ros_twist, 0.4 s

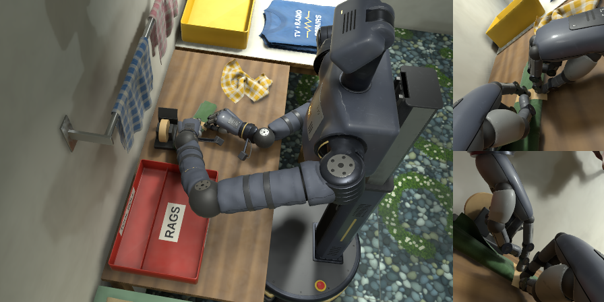R 441 -178 801, 69 -27 -67, 62 -25 74, 0, tips 14 43 124, 17 53 126, 6 44 65, -10 42 58, -22 41 53. L 481 -123 795, 1 -18 -98, -11 98 -18, 0, tips 32 -78 94, 29 -107 122, 5 -40 64, -10 -38 59, -22 -37 55. Base. Camera 316 765 2099, 3 -54 -84, -99 -10 3

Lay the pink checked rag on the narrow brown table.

right_twist: {linear: {x: -0.046, y: -0.003, z: 0.029}, angular: {x: -0.02, y: -0.06, z: 0.08}}
right_gripper: {position: 0.000}
right_thumb: {thumb_x: -0.002, thumb_y: -0.032, thumb_z: 0.007}
right_index: {index_x: -0.005, index_y: 0.030, index_z: 0.009}
right_middle: {middle_x: 0.000, middle_y: -0.002, middle_z: 0.014}
right_ring: {ring_x: 0.001, ring_y: -0.004, ring_z: 0.011}
right_little: {little_x: 0.000, little_y: -0.002, little_z: 0.008}
left_twist: {linear: {x: -0.004, y: 0.018, z: 0.083}, angular: {x: -0.10, y: -0.03, z: 0.14}}
left_gripper: {position: 0.000}
left_thumb: {thumb_x: 0.000, thumb_y: 0.000, thumb_z: 0.000}
left_index: {index_x: 0.002, index_y: -0.015, index_z: -0.006}
left_middle: {middle_x: 0.000, middle_y: 0.000, middle_z: 0.000}
left_ring: {ring_x: 0.000, ring_y: 0.000, ring_z: 0.000}
left_little: {little_x: 0.000, little_y: 0.000, little_z: 0.000}
cmd_vel: {linear: {x: 0.000, y: 0.000}, angular: {z: 0.000}}
